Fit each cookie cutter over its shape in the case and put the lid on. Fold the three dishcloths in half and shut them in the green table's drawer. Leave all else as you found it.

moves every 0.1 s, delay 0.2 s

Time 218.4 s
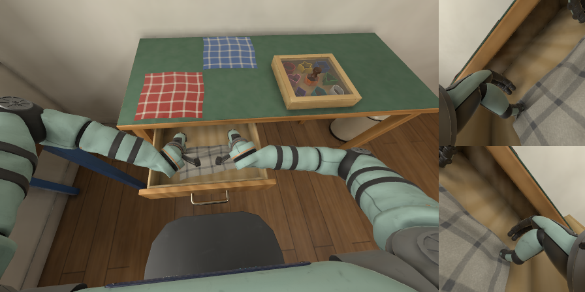C563 R518637320499599517494483598036t512515603i518564605m503564605e594590277 L470637317499598518507518402038t512486603i517436605m503436605e410556288 E495550

Lt501509501
Rt501490500 Lt501507501
Rt501492500 Lt501505501
Rt500494501 Lt501503501
Rt500495501 Lt502502501
Rt500496501 Lt502501501
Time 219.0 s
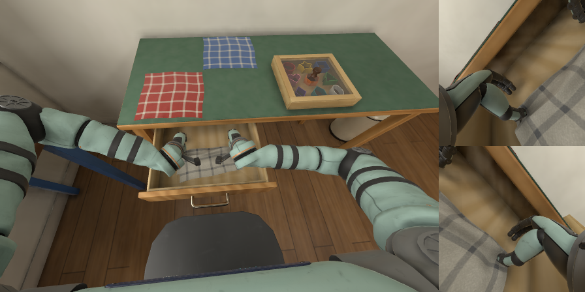C563 R518636320499599516494484598040t513511604i518564605m503564605e594589278 L470636317499599517507517402040t512489604i518437605m503436605e410555289 E495550

Rt500496501 Lt502500501
Rt500497501
Rt500497501 Lt502499501
Rt500498501 Lt502499501
Lt502498501
Rt500499500 Lt502498501
Rt500499500 Lt502497500
Rt500499500
Rt500499500 Lt503498500
Lt502498500
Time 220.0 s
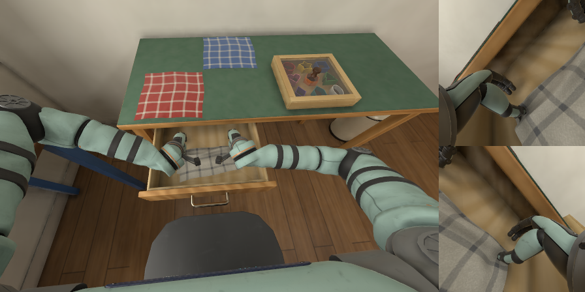C563 R518636320499599516494484598037t513514605i518564605m503564605e594589278 L470636317499599517507517402037t512486605i518437605m503436605e410555289 E495550

R500504499t500498500
R500502499 L500501499t502499500
R500499499 L500499499
R501495498 L500495498t502500500
R501490496 L500490496
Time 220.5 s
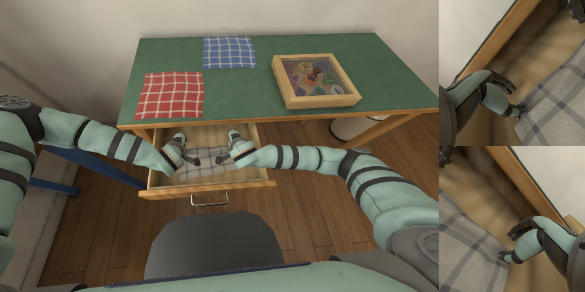C563 R518636319499599516494484598036t513515604i518564605m503564605e594589277 L470636316499599517507517402035t513484605i518437605m503436605e410555288 E495550

R500486494t500499500 L500486495t500501500
R500483492t500501500 L501484493501501500500t499501499
R500482490t500502500e502496501 L501482490e499490501
R501480490t500497500i500505500m500505500 L501480490500500501500t499504500i500496500m500496500
R501476491499500500500t500491500i500511500m500511500 L501476491499500501500t499510500i500490500m500490500
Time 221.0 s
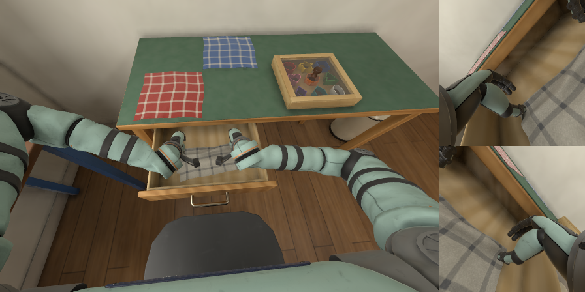C563 R518629316499599517494483598037t513514605i518564605m503564605e595589276 L470629313500598518506518402036t514485604i518437605m503436605e408551288 E495550

R500472492497500499500t500487500i500513500m500513500 L501472492497500500500t499513500i500487500m500487500
R500468494495500499500e496494508 L500469494495500500500e495473500
R500467497494500499500e495491512 L500468496494500500500t500506500i500495500e496469499
R499467501494500499500t500498500e493489513 L500467501493500500500e495469497
R499468504494500499500e492487515 L500468504493500499500e495471495
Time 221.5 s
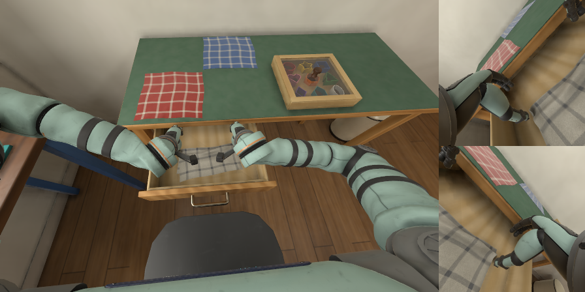C563 R519612313500600509494491599064t513501605i518577605m503577605e594587279 L470612310499599510506510401063t513499604i518423605m503423605e405539287 E495550

R499472506495500499500 L500472505495500499500
R499478506496500500500 L500478505496500500500
R499483504497500500500 L500483505497500500500
R500488502498500500500 L500488503498500500500
hold
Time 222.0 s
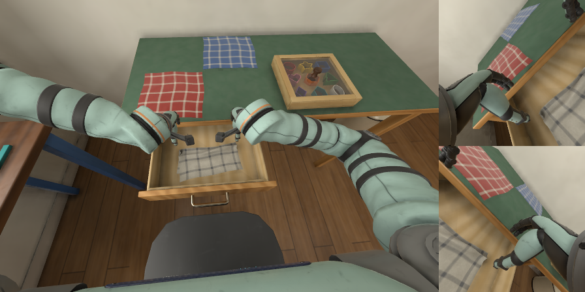C563 R518600316500600501493499600064t513501605i518578605m503578605e591580286 L470600312500600502505502400064t513499604i518423605m503423605e403527284 E495550

L500497499
hold
R500498499
hold
hold
hold
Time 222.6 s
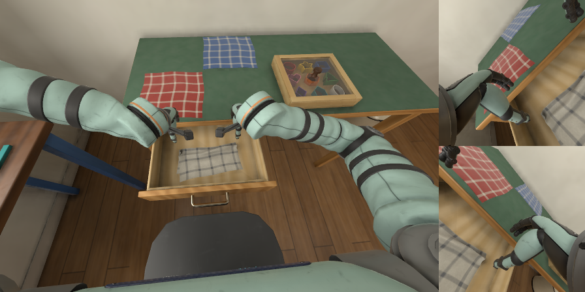C563 R518599316500600501494499600064t513501605i518578605m503578605e591578287 L470599313500600502506502400064t513499604i518423605m503423605e403526284 E495550

R500499499
R501500499 L501500500
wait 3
L500502498t500495500i500505500m500505500
L501506496t500494500i500506500
L502510495t500494500i500506500m500505500
